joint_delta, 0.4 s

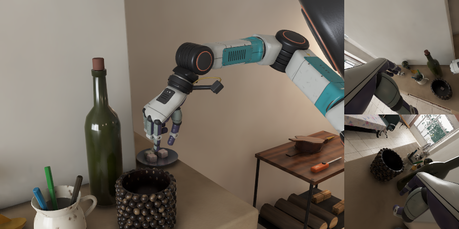R joints -41 125 56 110 113 -55 -8, 490 -188 121, 6 -13 -99, 61 79 -7, 13, tips 15 25 122, 15 69 123, 6 37 86, -9 32 78, -18 32 70. L joints 146 15 -83 60 -81 108 -132, 446 40 470, 0 0 -100, -100 0 0, 93, tips 15 10 122, 21 -103 119, 4 -105 123, -13 -106 119, -28 -102 98. Torso joints 493. Camera 328 556 450, 18 -93 -32, -98 -19 0

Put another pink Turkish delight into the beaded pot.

R493424470433507454351499t500500500i500500500m500500500r500500499l500500500
